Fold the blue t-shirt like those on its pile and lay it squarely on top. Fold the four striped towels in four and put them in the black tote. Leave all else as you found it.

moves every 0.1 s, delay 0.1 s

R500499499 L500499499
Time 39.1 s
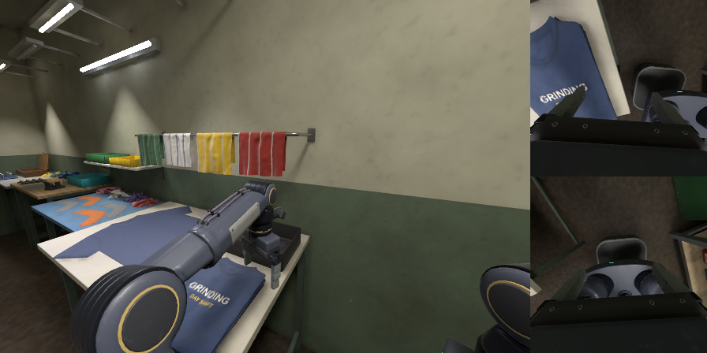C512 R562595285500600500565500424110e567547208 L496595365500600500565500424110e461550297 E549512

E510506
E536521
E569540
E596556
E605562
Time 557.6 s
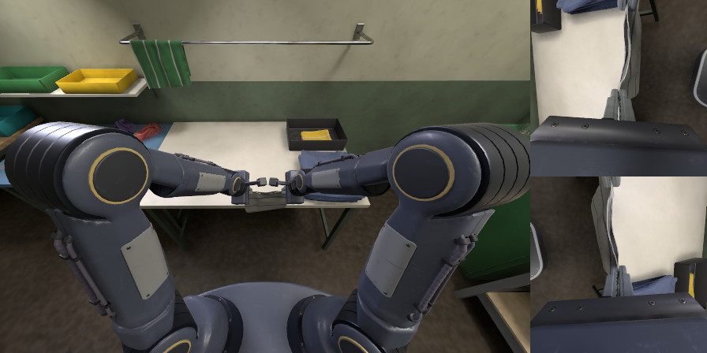C549 R518646360477587543499456590002e551538284 L485646359522588543501544410003e449538284 E500549

R500489498485500500500 L500489499485500500500
R500505506487500500500e492507520 L500506506488500500500
R500517516491500500500 L500517515491500500500
R500520521495500500500 L500520521495500499500
R500519524 L500519525
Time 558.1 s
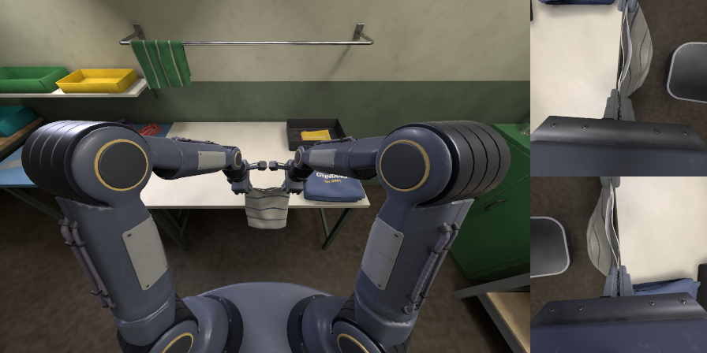C549 R518649365477594524499475597002e548542294 L485649364522594524501525403003e449543294 E500549

R500517526501500500500 L499517526501500500500
R499515528503500500500 L499515527502500500500
R500515528 L500515528503500500500
R500516529503500500500 L500516529503500500500
R500517528503500500500 L500517529503500500500
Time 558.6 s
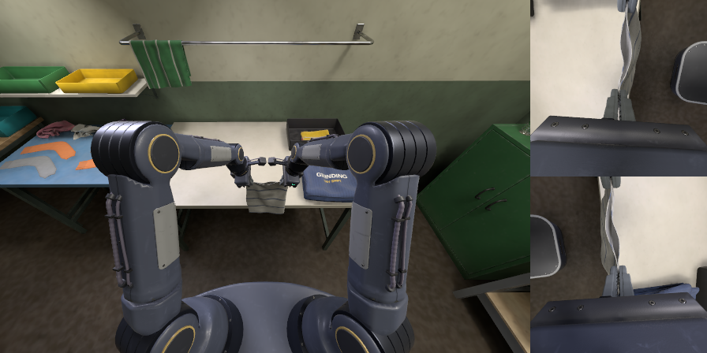C549 R517658381477594526499473596002e546552308 L484658380522594527501527404003e451552308 E500549

R499518527504500500500 L500517527503500500500
R500519527504500500500 L499518527504500500500
R500519527504500500500 L499519527504500500500
R500518527504500500500 L500519526504500500500
R500518527504500500500 L500518527505500500500
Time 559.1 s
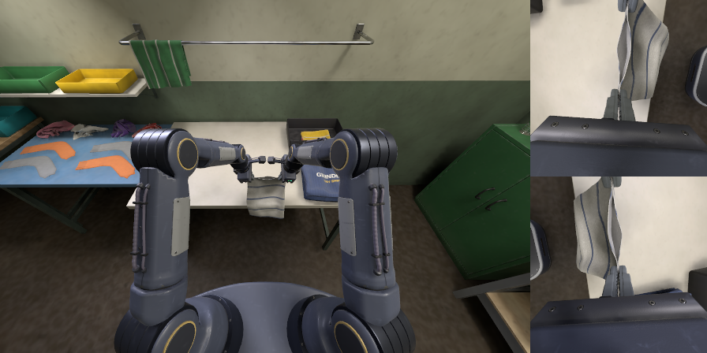C549 R517669396477592532499467594002e544563319 L484669395522592532500533405003e453564319 E500549

R500517528505500501500 L500517529505500500500
R500516529506501501500e495525516 L499516529506500500500
R500515529506501500500e494526515 L499515529506499500500
R499514529507500500500e497527515 L500514529507500500500
R500513530507500500500e499528515 L500513529507500500500
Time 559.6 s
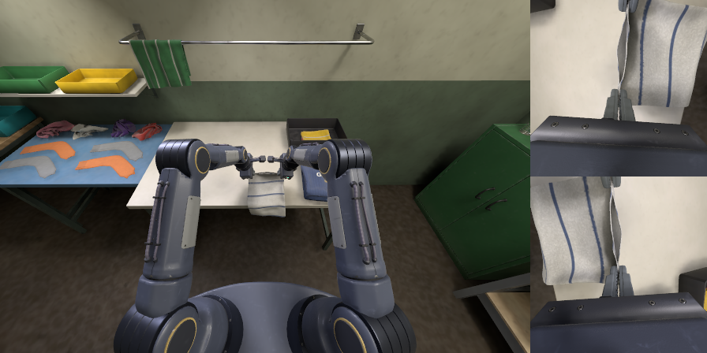C549 R517678412477588541499458591002e543577328 L484678412522588541500542409003e454577328 E500549

R500511527506500500500 L500511527506500500500
R500509522505500500500 L500509523505500500500
R500506516504500500500 L499506516504500500500
R500504512503500500500 L499503511503500500500
R500501506 L500501506
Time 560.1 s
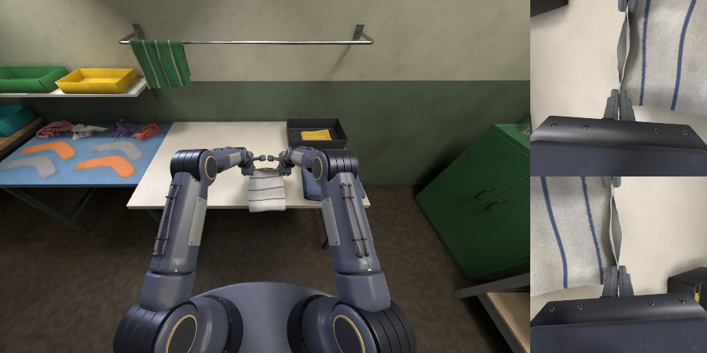C549 R517683424477585548499451587002e543587332 L484683423522585548500549413003e455588332 E500549

hold
hold
hold
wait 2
R499499499
hold
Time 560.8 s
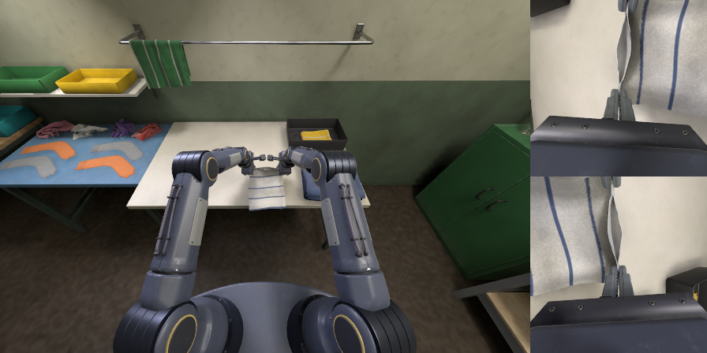C549 R517683424477585548499450587002e542588333 L484683424522585548500549413003e455588333 E500549

hold
hold
R500499499501500500500 L500499500501500500500
L500499502
R500498499501500500500 L499500503502499500500
R500499498501500500500 L499499503
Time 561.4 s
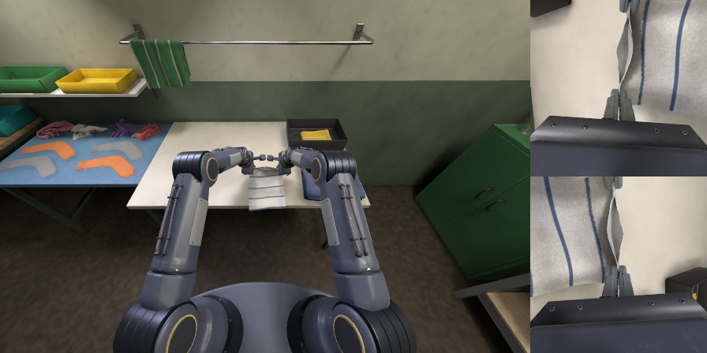C549 R517683424477584549499449586002e543588332 L484683425522584550501551414003e455589333 E500549

R501499498501500500500 L500499503501500500500
R501499499501500500500 L500499503501500500500
L500499502
hold
hold
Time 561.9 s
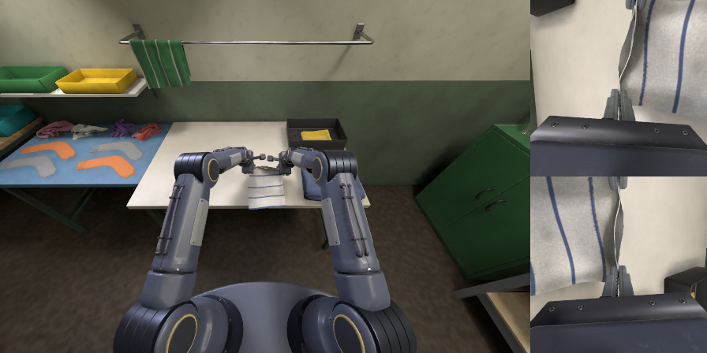C549 R517683424477584550499449586002e543587332 L484683427522583551501552414003e455590333 E500549

hold
R500499498 L500499498
R500497495501500500500 L500497495501500500500
R500495492502500500500 L500495492502500500500
R500493489503500500500 L500493488503500500500
R499493488503500500500 L500493486503500500500
R499493487503500500500 L500492485503500500500
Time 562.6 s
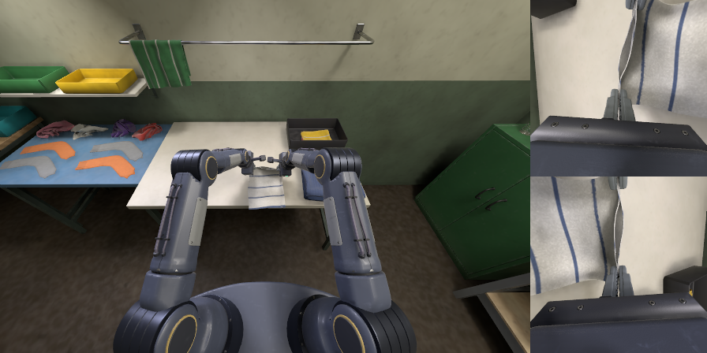C549 R517681421477582553499446584002e544582330 L484682423522582553501554416003e454584331 E500549

R500494486503500500500 L500493485503501500500
R500494485503500500500 L500494484503501500500
R500495485503500500500 L500495484503500500500
R500496485503500500500 L500497483503500500500
R500497485504500500500 L500498483503500500500
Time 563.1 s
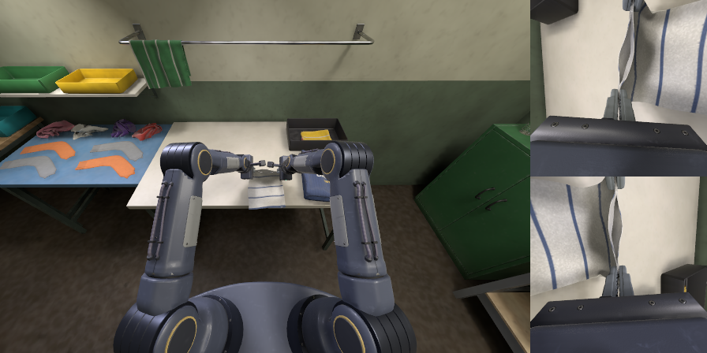C549 R517679414477579557499441581002e547576327 L484679415522579558501559419003e454576327 E500549

R500498485504500500500 L500497484504500500500
R500498486504500500500 L500498484504500500500
R500500486505500500500 L500500484505500500500
R500501486506500500500 L500501484506500500500
R501502486506500500500 L500502485506500500500
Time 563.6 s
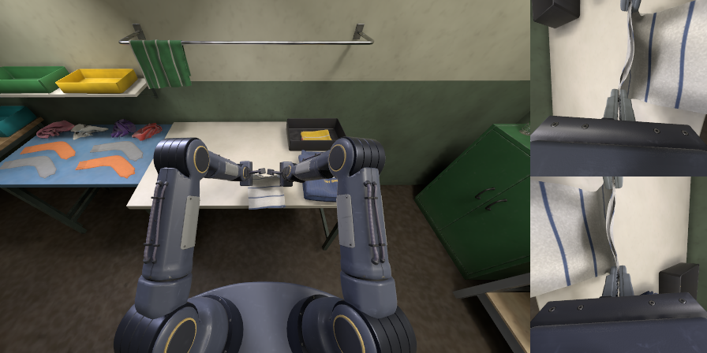C549 R517679406477574564499435576002e550572326 L484679407522574564501565424003e454572325 E500549

R500503486506500500500 L500503485506500500500e500500500
R500504486506500500500 L500504485506500500500e499502501
R500505486505500500500 L500505485505500500500e501503501
R500505486505500500500 L500505485505500500500e502504502
R500505487506500500500e507508504 L500505486506500500500e503505503
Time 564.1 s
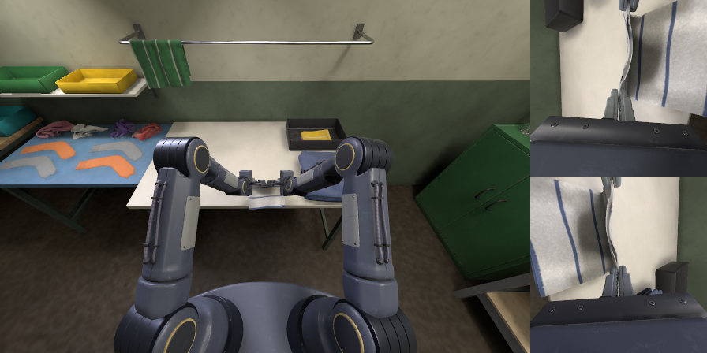C549 R517681399477567571499427568002e554573326 L484681399522567571501573431002e455572325 E500549

R500505487506500500500e507509505 L500505486506500500500e504506504
R500506487506500500500 L500506486506500500500e504507504
R499505487506500500500 L500506486506500500500e504509505
R500506487507500500500 L500506486507500500500e505511506
R501507488507500500500 L500506487507500500500e506512506
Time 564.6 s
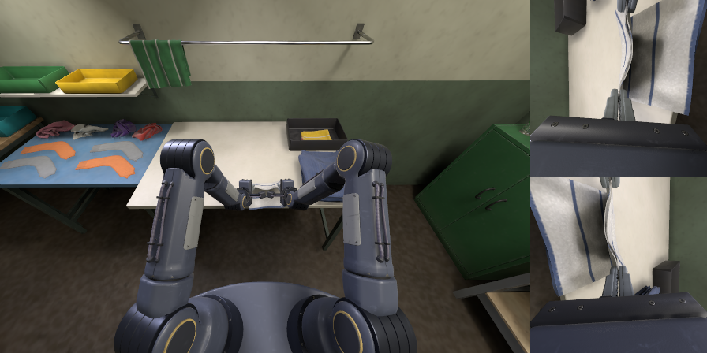C549 R517684392477558578499420560002e556578329 L484684392522558578501580440002e457575327 E500549

R501508488507500500500 L500507487507500500500e506515507
R500508488507500500500 L501508487507500500500e505518508
R499508488508500500500 L500509487507500500500
R500508488508500500500 L500509487508500500500
R500508488507500500500 L500508488508500501500
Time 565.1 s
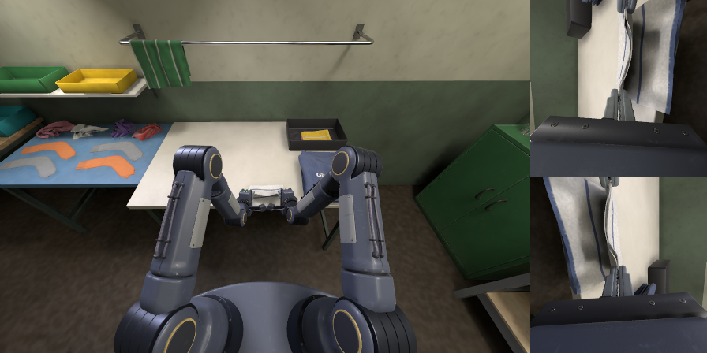C549 R517689386477547585499412548002e555588333 L484689385522548585501587451002e460584331 E500549

R500508488507500500500 L500508488507500501500
R500508488508500500500 L500508488508500500500
R500508489509500501500 L500508488509500500500
R500508489509500501500 L500508488509500500500
R500507490508500500500 L500507490508500500500
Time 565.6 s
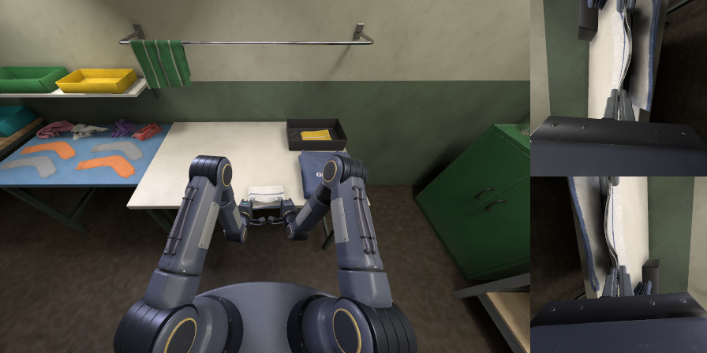C549 R517694380477534591500406535002e553600336 L484693379522535591500594465002e465597334 E500549

R500506491507500500500 L500506492507500500500
R500505494505500500500 L500504494505500500500
R500503496504500500500 L500503495504500500500
R500501497
hold
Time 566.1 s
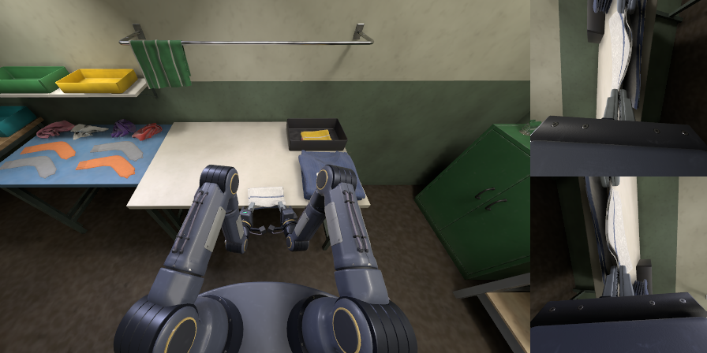C549 R517696377477525594500403526002e551608338 L484696375522525594500597474003e467605335 E500549

hold
hold
R500499499500500500513 L500500499500500500513
hold
hold
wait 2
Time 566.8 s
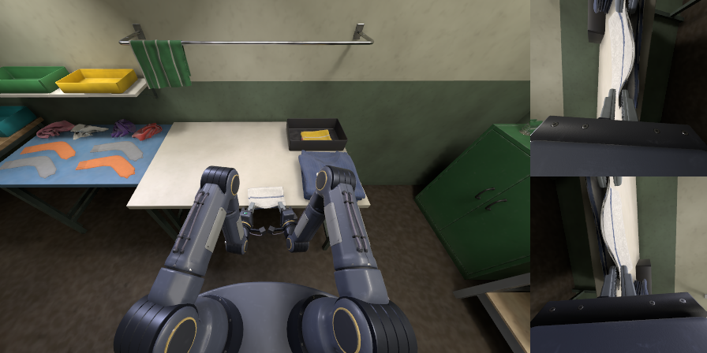C549 R517697377477525594500403526015e551608338 L484697375522525594500597474015e467605335 E500549

hold
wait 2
R500499496 L500499496500500500503
R500499492500500500507 L500499493500500499507
R500500488 L500499490
R500500486500500499515e501506500 L499500488500500500515
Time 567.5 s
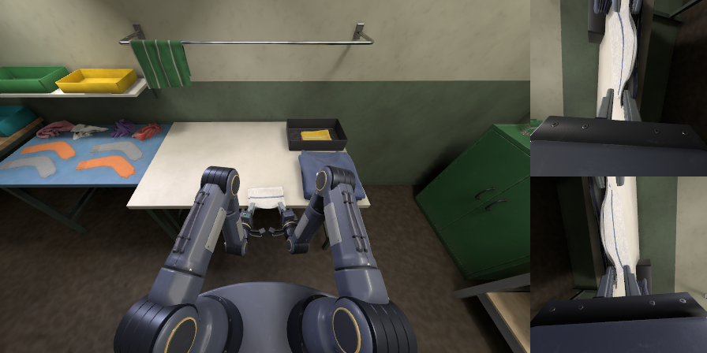C549 R517697374477525594500403526015e551609338 L484696373522525594501597474018e467606335 E500549

R500501485 L500501487
R500501484501500500513 L500502486501500500511
R500503485 L500503486
R500506486502500500510 L500505486502500500510
R500507491504500500500 L500507490503500500500
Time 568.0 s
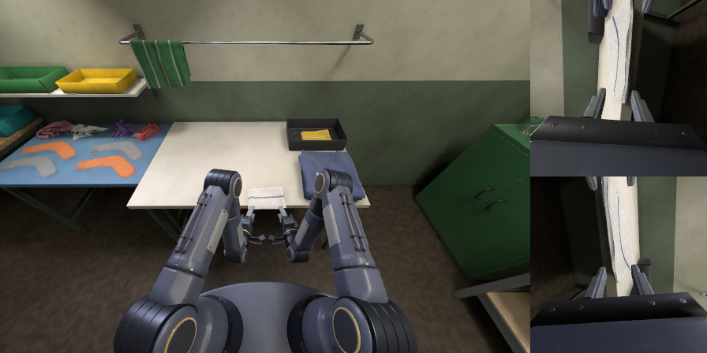C549 R517698366477524594499403524051e550613338 L484698366522524595500597476052e469610335 E500549

R499507494504500500505 L500508494504500500504
R499506496503500500500 L499506497504500500500
R500504498503500500500 L500504497503500500500
R500502499 L500502498
hold
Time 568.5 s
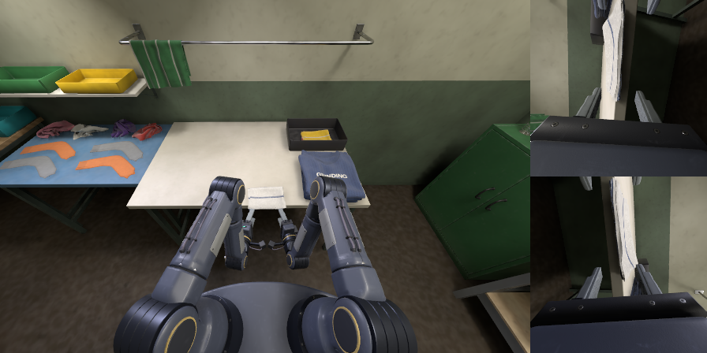C549 R517701365477519595499402519056e549620338 L484701364522519596500598481056e470617335 E500549

hold
hold
R500500503500500500497 L500499504500500500497
R500499509 L500499510501500500492
R500499514501500500500 L500499515
R500499517 L500499517501500500488
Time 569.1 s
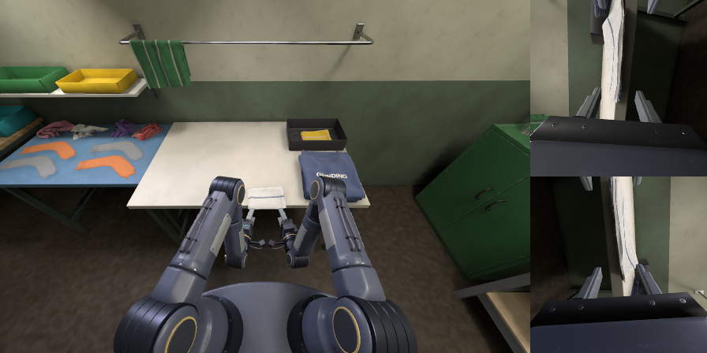C549 R517701368477518596499402519056e549619338 L484701367522518596500598482051e470616335 E500549

R500499517501500501490 L500498516
R500499514501500501489 L500498514
R500499510500500500500 L500499510
R500499506 L500499507501499500500
R499499503 L499499503
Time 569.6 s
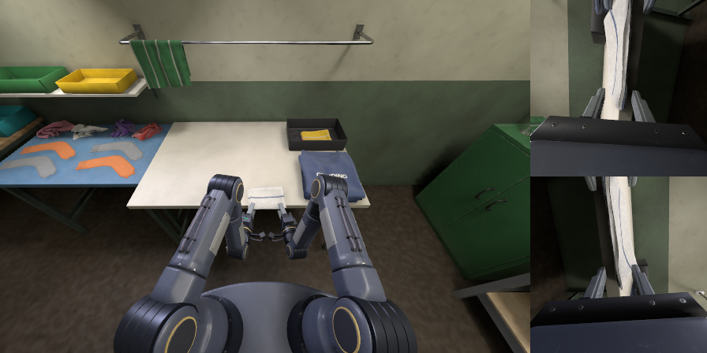C549 R517701376477517596500402518042e549617338 L484701375522517596500598482044e469615335 E500549

L499500500500500500497
L500499499500500500497
hold
hold
hold
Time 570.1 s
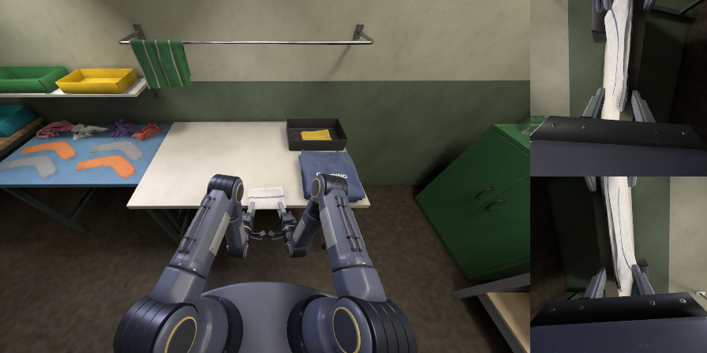C549 R517701376477517596500402518042e549617338 L484701376521517596500599483041e469615335 E500549

hold
hold
R500499499500500500496 L500500500500500500496
Le496501501
R500499499500500500496 L499499499500500500496
hold
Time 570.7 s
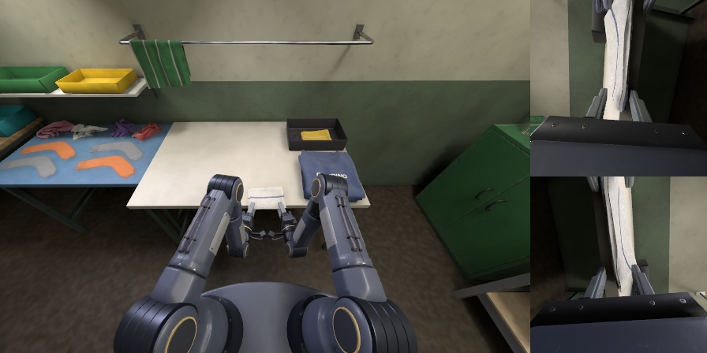C549 R517701376477517596500402518038e549617338 L484701376521517596500599483033e468615336 E500549

R500499499501500500496 L500499499500500500496
hold
R500500500500500500496 L500500499500500500496
hold
R500499499500500500496 L500499499500500500496
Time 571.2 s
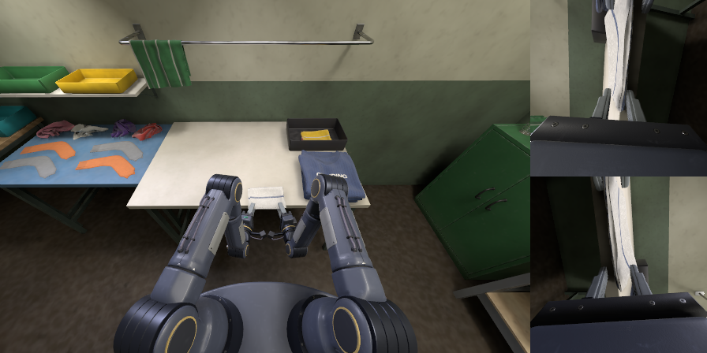C549 R517701376477517596500402517034e549618338 L484701376521517596500598483025e468615336 E500549

hold
R500499499500500500496 L500499499500500500496
hold
R500499499500500500496 L499499499500500500496
hold
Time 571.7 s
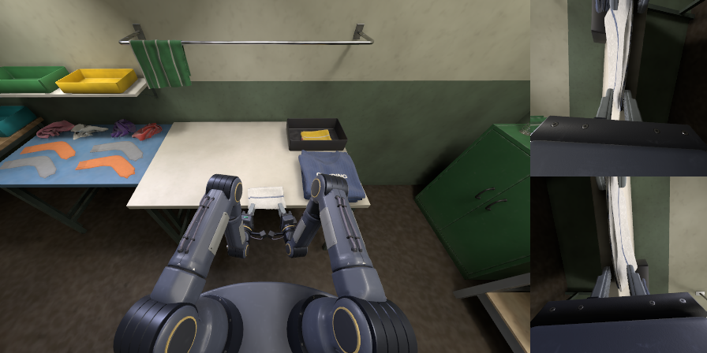C549 R517701376477517596500402518022e549617338 L484701376521517596500598482013e468615336 E500549

R500499499500500500496 L500499500500500500496
hold
R500500499500500500496 L500500499501500500497
hold
R500499499500500500496 L500499499500500500500
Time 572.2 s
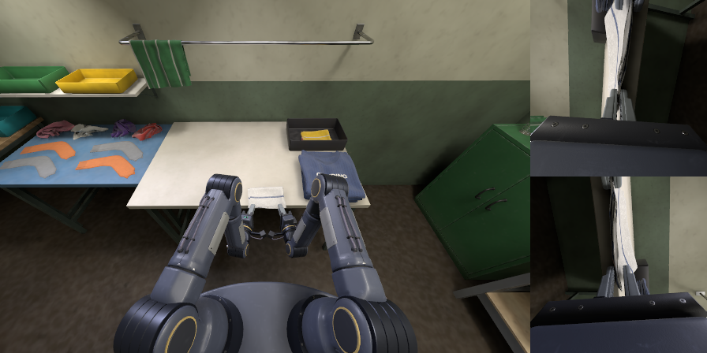C549 R517701376477517596500402518014e549617338 L484701376521517596500599483004e468615336 E500549

hold
R499499500500500500497 L500499499
hold
R500499499501500500497
hold
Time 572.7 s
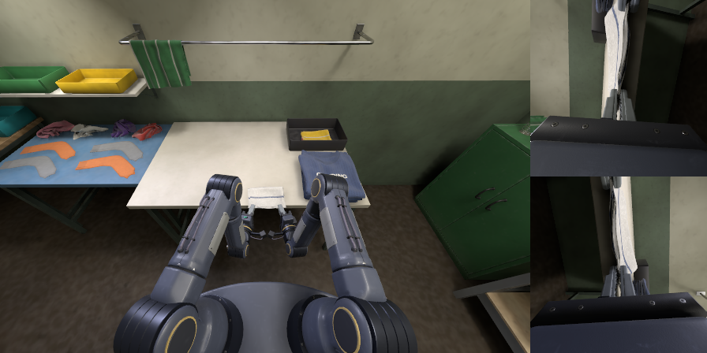C549 R517701376477517596500402518004e549617338 L484701376521517596500598483004e468615336 E500549

R500500499
hold
hold
R500499499500500500505
hold
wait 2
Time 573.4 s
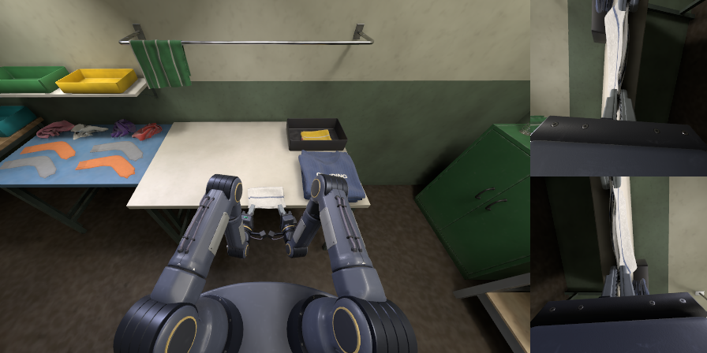C549 R517701376477517596500401517004e549618338 L484701376521517596500598483004e468615336 E500549

hold
hold
R500494499496500500500 L500494500496500500500
R500488500492500499500e507475499 L499488500492500500500
R499481501488500499500e510459497 L499482500489501500500
R500477502485500500500 L500478501486501500500
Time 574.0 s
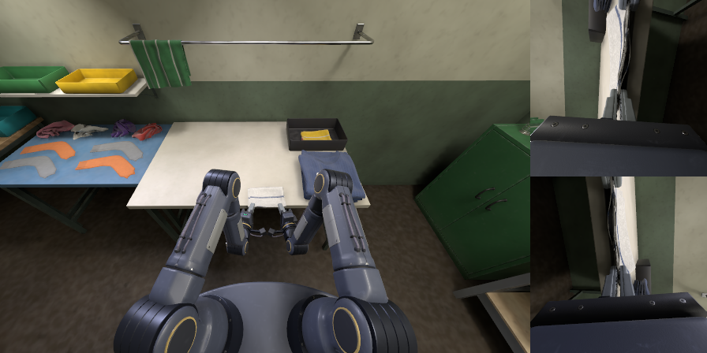C549 R517697376477527593500404528004e551607337 L484697376522527594500596473004e467604335 E500549

R500474503485500500500 L500474503484500500500
R500473503485500499500 L500472504484500500500
R499473505485500499500 L500473505485500500500
R499471507485500500500 L499471506485500500500
R500471506485499500500 L500471506486500500500
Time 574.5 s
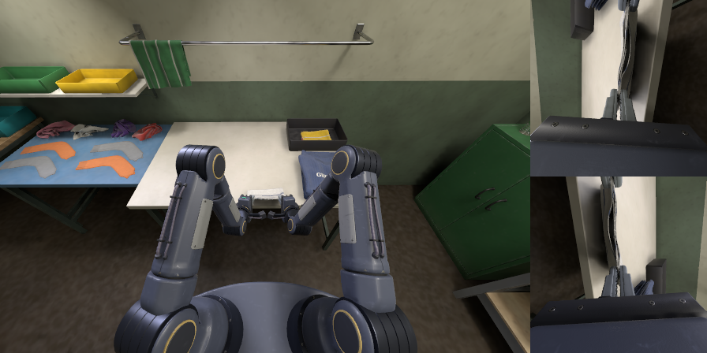C549 R517683380477552582499415553004e556578328 L484682379522552583500585447004e460574326 E500549

R500472504486499500500 L499472505486500500500
R500471503486500500500 L500471504486500500500
R500470501486500500500 L500470501486500500500
R500469499487500499500 L500469498486500499500
R500470497488500499500 L500469496487500499500
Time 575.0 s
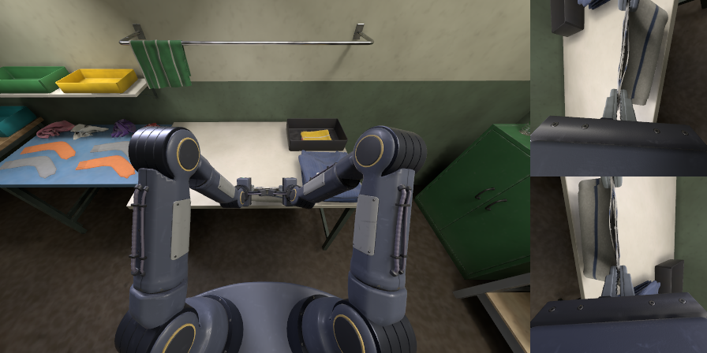C549 R517667381477571566499432573004e555557313 L484667381522571567501568427004e453555311 E500549

R499470496488500500500 L499470496488500500500
R499469496488500500500 L500469496489500500500
R500469495489500500500 L500469495489500500500
R500470495489500500500 L500471494489500500500
R500473495490500500500 L500473495490500500500
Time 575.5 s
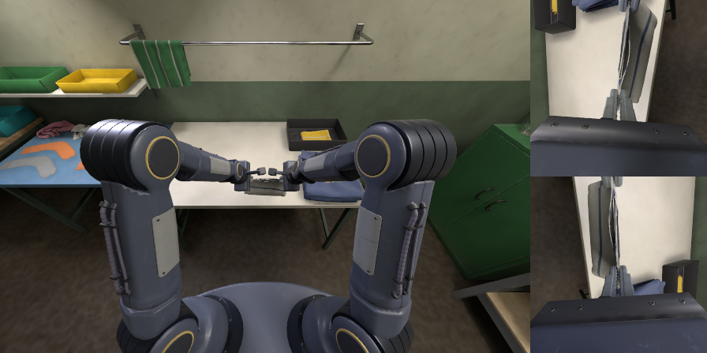C549 R517651379477583550499448586004e545545298 L484650379523583550501552414004e454545298 E500549

R500477494492500499500e484493485 L500477495492500501500e507494487
R501483495494500499500 L500484496494500501500e506496491
R500488496495500500500 L500488496496500500500e502498495
R500494498 L499494497
L500497499499500500500
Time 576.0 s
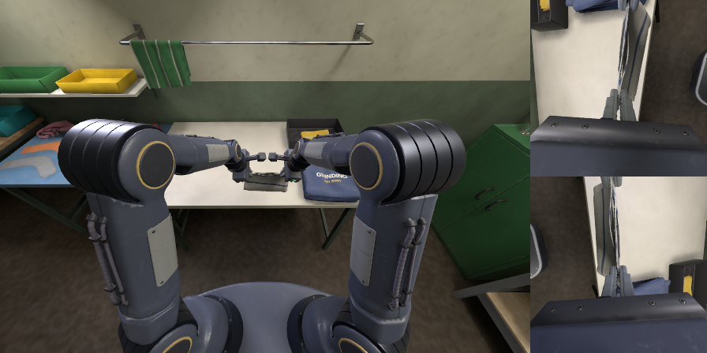C549 R517642378477588541499458591004e541542293 L484642377522588542501543410004e455542293 E500549

hold
hold
hold
hold
hold
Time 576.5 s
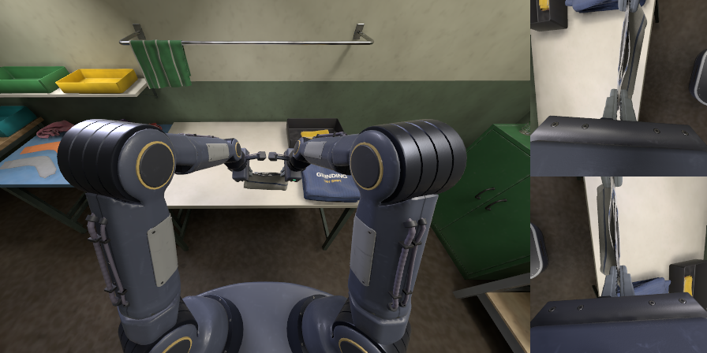C549 R517642378477588541499458591004e541542292 L484642377522588541501542409004e455542293 E500549

hold
hold
hold
hold
hold
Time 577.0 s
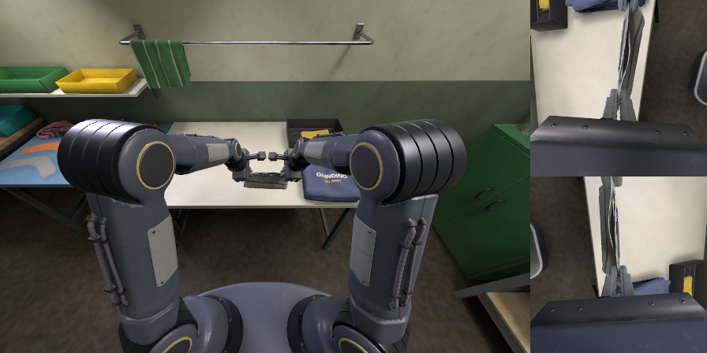C549 R517642378477588541499458591004e541542292 L484642377522588541501542409004e455542293 E500549

hold
hold
hold
hold
hold
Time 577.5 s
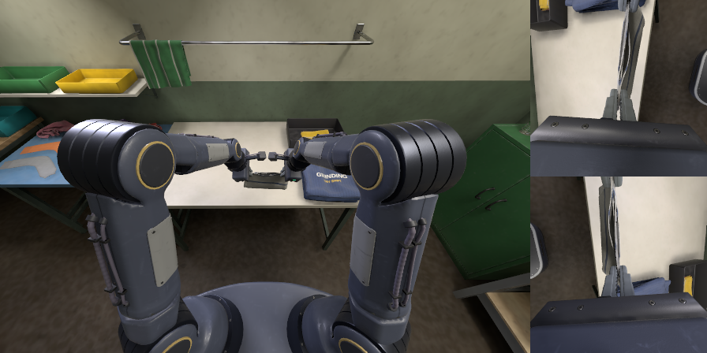C549 R517642378477588541499458591004e541542292 L484642377522588541501542409004e455542293 E500549

hold
hold
hold
hold
hold
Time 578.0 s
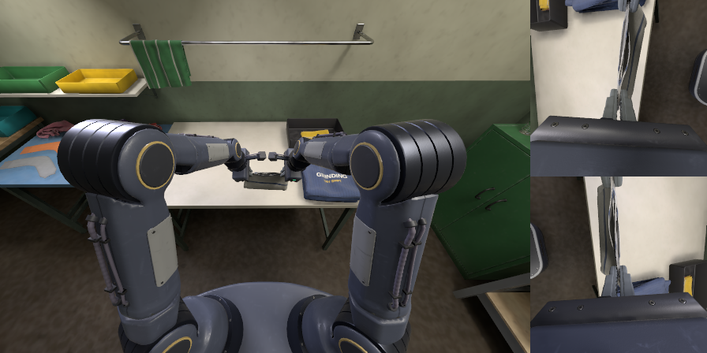C549 R517642378477588541499458591004e541542293 L484642377522588541501542409004e455542293 E500549

hold
hold
hold
hold
hold
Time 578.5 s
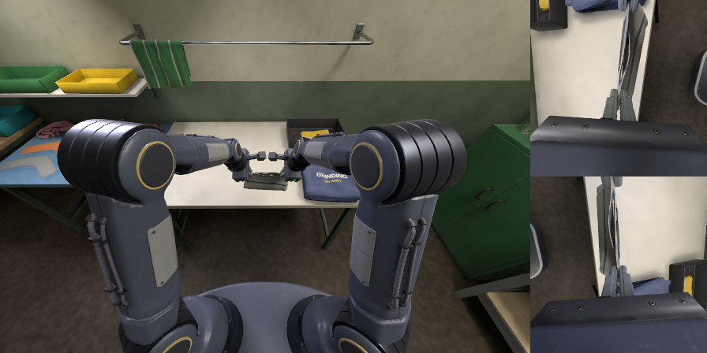C549 R517642378477588541499458591004e541542292 L484642377522588541501542409004e455542293 E500549

B502500500
B508498499
B517497497
B526495495
B534494493
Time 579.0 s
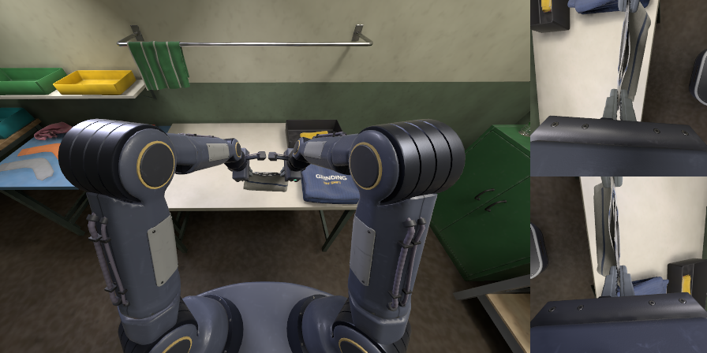C549 R517642378477588541499458591004e541542294 L484642378522588542501542409004e456542294 E500549

B540492491
B547491490
B553490489
B556489489
B562488488
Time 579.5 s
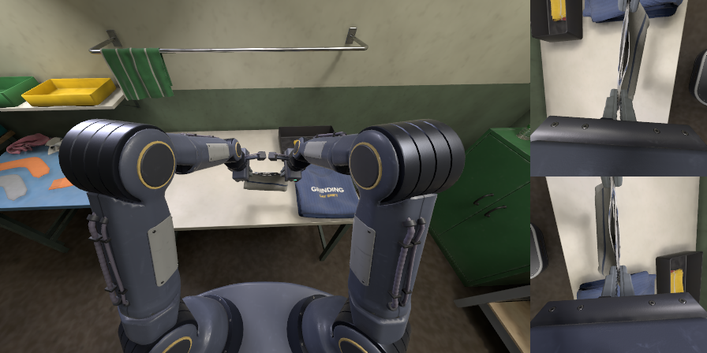C549 R517642378477588541499458591004e541542293 L484642378522588541501542409004e456542294 E500549

B564487487
B567487486
B568487486
B567487486
B566487486
